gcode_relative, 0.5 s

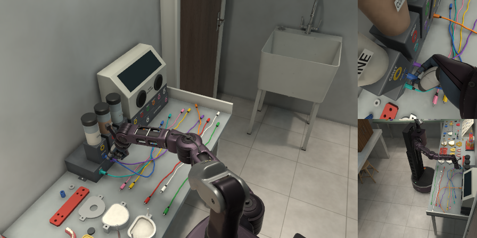R 704 -181 100, 36 61 -70, 23 -79 -57, 1, tips 13 30 103, 13 50 105, 6 38 52, -8 36 47, -18 35 43. Base. Camera -97 304 1012, 51 -60 -62, -76 -65 0

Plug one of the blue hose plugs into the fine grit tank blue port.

G91 G1 X6.8 Y4.0 Z1.4 A0.0 B0.0 C0.0 S0.0
M100 (thumb) 0.1 1.2 0.0
M100 (index) 0.0 -2.2 -0.7
